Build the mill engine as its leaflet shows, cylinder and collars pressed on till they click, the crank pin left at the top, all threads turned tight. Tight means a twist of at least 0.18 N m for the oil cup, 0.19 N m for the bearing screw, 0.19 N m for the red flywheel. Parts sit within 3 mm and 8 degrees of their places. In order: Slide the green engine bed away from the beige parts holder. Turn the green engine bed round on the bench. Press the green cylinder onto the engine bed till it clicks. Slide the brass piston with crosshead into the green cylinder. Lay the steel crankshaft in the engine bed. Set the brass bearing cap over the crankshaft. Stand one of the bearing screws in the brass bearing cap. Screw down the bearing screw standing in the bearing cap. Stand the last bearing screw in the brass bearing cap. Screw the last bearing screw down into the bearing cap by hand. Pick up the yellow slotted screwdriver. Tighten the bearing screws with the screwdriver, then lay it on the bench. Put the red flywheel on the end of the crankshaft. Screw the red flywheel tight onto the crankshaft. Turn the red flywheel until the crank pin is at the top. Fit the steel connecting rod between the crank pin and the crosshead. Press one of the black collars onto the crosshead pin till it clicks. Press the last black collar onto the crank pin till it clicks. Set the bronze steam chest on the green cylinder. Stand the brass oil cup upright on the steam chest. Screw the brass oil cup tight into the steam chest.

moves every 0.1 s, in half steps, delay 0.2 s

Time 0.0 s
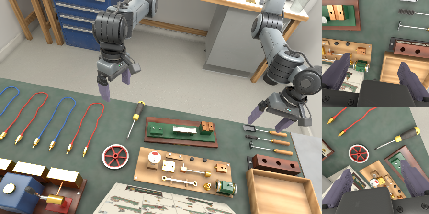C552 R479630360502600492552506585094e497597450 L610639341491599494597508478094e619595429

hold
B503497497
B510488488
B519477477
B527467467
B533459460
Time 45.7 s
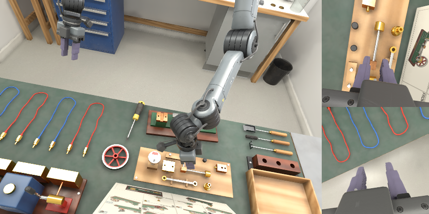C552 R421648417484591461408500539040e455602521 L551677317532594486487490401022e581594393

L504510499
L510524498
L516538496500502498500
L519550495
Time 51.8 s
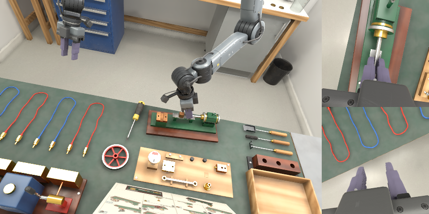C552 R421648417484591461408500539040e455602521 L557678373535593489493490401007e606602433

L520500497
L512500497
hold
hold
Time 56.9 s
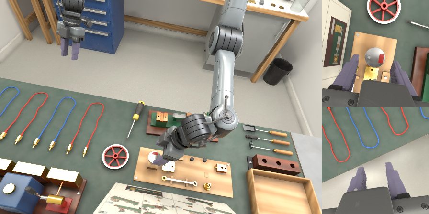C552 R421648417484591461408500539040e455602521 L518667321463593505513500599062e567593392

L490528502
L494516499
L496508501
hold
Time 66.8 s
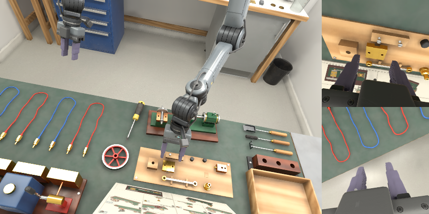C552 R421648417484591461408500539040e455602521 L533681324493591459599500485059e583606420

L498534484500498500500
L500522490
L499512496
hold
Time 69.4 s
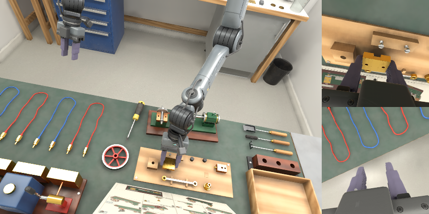C552 R421648417484591461408500539040e455602521 L532686321494591458599500486047e579605415

L494424559500498500500
L492432570500498500500
L490442579e541498542
L487452583500498500500e544494530
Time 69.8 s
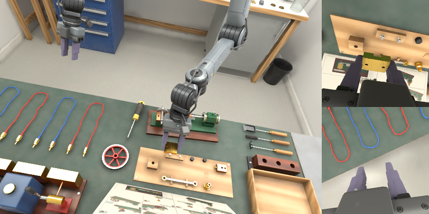C552 R421648417484591461408500539040e455602521 L531669332494590458599500488047e587606425

L486464588500496500500e555488513
L486474588e558482494
L484492588500496500500e554478477
L485514584
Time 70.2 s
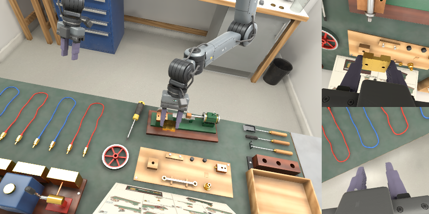C552 R421648417484591461408500539040e455602521 L528659350495590458599500490047e598604432

L489540566502498500500
L490554546500498500500
L492552527500498500500
L497538511
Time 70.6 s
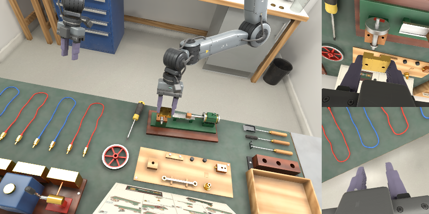C552 R421648417484591461408500539040e455602521 L526663365496591458600500492047e607600427

L497520503
hold
hold
hold
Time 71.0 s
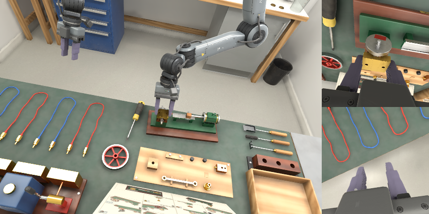C552 R421648417484591461408500539040e455602521 L524672369497591458600500492047e605601427

hold
L500502502500498500500
L500504502498498500500
L500508502
L502510501498498499500
L500512502
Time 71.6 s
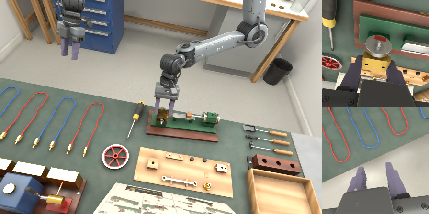C552 R421648417484591461408500539040e455602521 L524672369497590457600500493047e605601427

L500512500500500500500
L500510500
L500506502
hold
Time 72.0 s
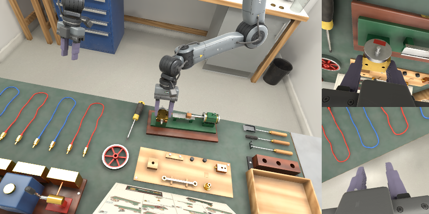C552 R421648417484591461408500539040e455602521 L525675369498590457600500494047e605601426

hold
hold
L500504500500500500511
hold
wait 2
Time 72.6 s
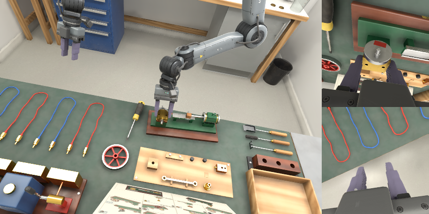C552 R421648417484591461408500539040e455601521 L525675369497590457600500494047e605601427

hold
hold
hold
hold
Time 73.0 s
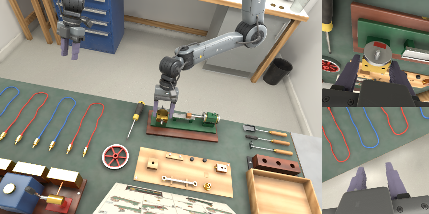C552 R421648417484591461408500539040e455602521 L525676369497590457600500494058e604602427

L501492504
L500482508500500500463
L501466514502498500500e511494495
L504452517505492503500e514494497
L511442510510480508500e512498514
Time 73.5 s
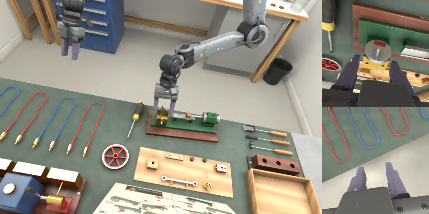C552 R421648417484591461408500539040e455602521 L525673371497590457600500494058e605601426

L517440494513466511500e497508538
L521452468518456514500e463522569
L528470446520450516500
L534490428520450514500
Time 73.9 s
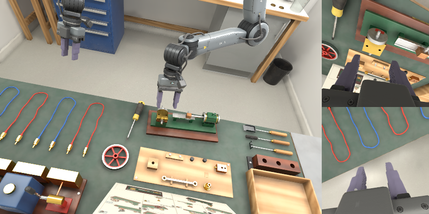C552 R421648417484591461408500539040e455602521 L527661371498593464599507513058e607601430

L536506419517452512500
L533516416516454508500
L531522414516454506500
L528530413516452506500
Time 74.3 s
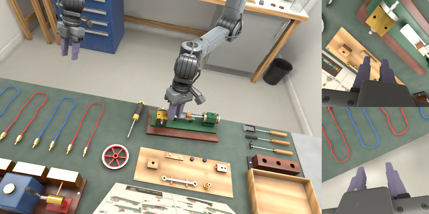C552 R421648417484591461408500539040e455601521 L535660356499598478586512550021e587607442

L528538419517452504500
L525544426517452502500
L523546435515454501500
L514540457513464501500
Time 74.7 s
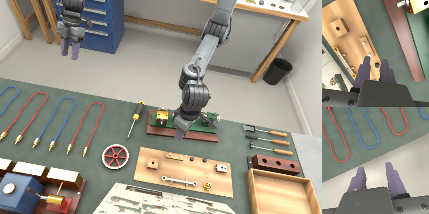C552 R421648417484591461408500539040e455601521 L541667338500600492562507578021e570607429

L507528478508476500500
L502514491504488499500
L501504498
hold
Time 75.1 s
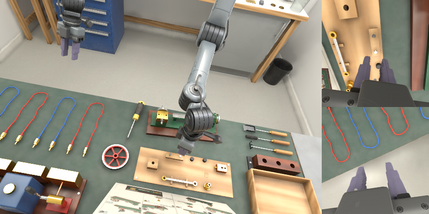C552 R421648417484591461408500539040e455601521 L544675330500600500541500591021e562604415

hold
L500510502
L502524501498498500500
L503542503e481496496
